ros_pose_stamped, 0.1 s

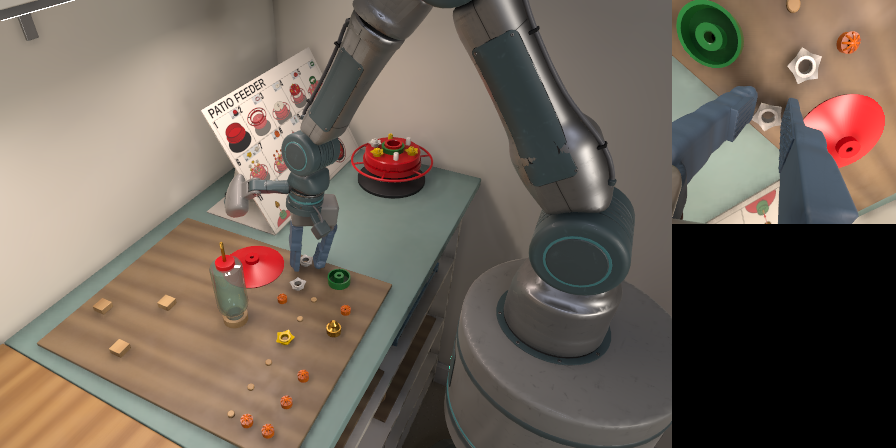R 495 31 29, 11 9 -99, 77 62 14, 29. Base. Camera 64 645 694, 39 -69 -61, -88 -48 -1
pose: {position: {x: 0.4952, y: 0.0307, z: 0.0291}, orientation: {x: 0.433, y: 0.899, z: 0.064, w: 0.029}}
gripper: {position: 0.0288}
base: {forward: 0.0000, left: 0.0000, turn_left: 0.000}

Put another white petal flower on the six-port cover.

pose: {position: {x: 0.4907, y: -0.0016, z: 0.0461}, orientation: {x: 0.443, y: 0.894, z: 0.065, w: 0.031}}
gripper: {position: 0.0266}
base: {forward: 0.0001, left: 0.0000, turn_left: 0.000}
